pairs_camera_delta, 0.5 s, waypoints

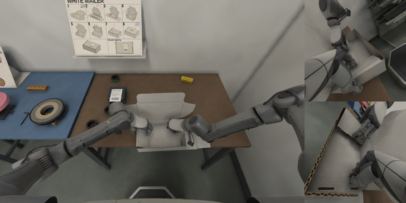R 135 183 828, 13 44 89, -92 -28 28, 0, tips 16 35 136, 24 48 133, 6 49 132, -11 54 130. L -66 187 781, -8 63 77, -99 1 -11, 60, tips 12 -13 134, 25 -89 135, 7 -90 135, -11 -89 131. Base. Head 0 52. Camera 780, 0 -62 -78

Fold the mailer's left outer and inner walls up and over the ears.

R: position x=+4 y=+6 z=+6 rotation rx=-1.1 ry=-2.3 rz=+0.1 thumb thumb_x=+0 thumb_y=-3 thumb_z=+0 index index_x=+0 index_y=+3 index_z=+1 middle middle_x=+0 middle_y=+2 middle_z=+0 ring ring_x=+0 ring_y=+2 ring_z=+0 | L: position x=+3 y=-2 z=+8 rotation rx=+0.0 ry=+0.1 rz=-0.7 grip=-19 thumb thumb_x=+1 thumb_y=-18 thumb_z=-2 index index_x=-1 index_y=+11 index_z=+0 middle middle_x=+0 middle_y=+5 middle_z=+0 ring ring_x=+0 ring_y=+7 ring_z=+0 | base forward=+0 left=+0 turn_left=+0.0 | head pan=-0.1 tilt=+0.0
